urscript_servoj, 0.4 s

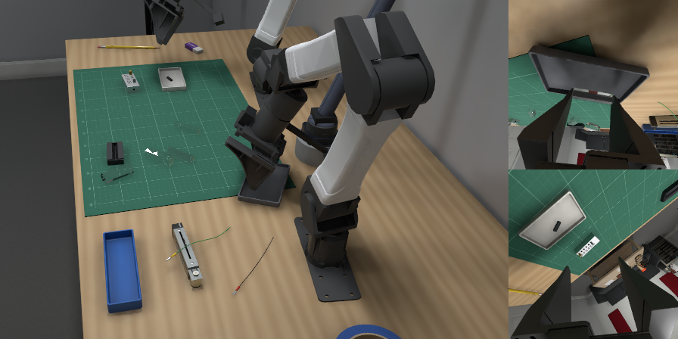R joints -27 -18 126 47 61 -5, 316 -339 118, 55 27 -79, 13 90 40, 75. L joints 75 -19 143 40 112 51, 146 104 26, 43 -15 -89, 35 94 1, 59. Camera 314 953 660, -15 -80 -58, -99 14 6
servoj([-0.4650, -0.3140, 2.1923, 0.8205, 1.0572, -0.0872]) # right
rq_move(0) # right
servoj([1.3131, -0.3386, 2.4945, 0.7015, 1.9622, 0.8971]) # left
rq_move(54) # left

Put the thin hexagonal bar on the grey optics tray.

servoj([1.3064, -0.3216, 2.5206, 0.6420, 1.9646, 0.8888]) # left
rq_move(65) # left
